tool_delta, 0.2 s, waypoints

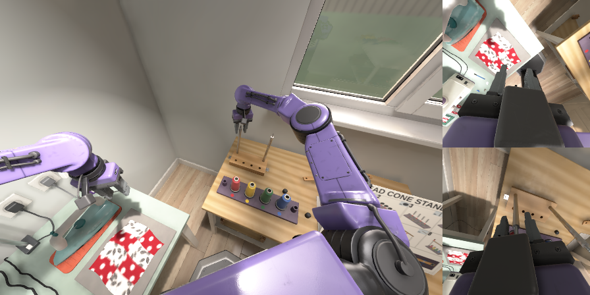R 106 550 601, 0 100 0, 99 0 13, 36. L -332 452 202, 0 100 0, 97 0 23, 40. Base. Camera 782, 0 76 65, 100 0 0

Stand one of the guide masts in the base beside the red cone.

R500500513500500501500 L500500500499499500500 B500500500
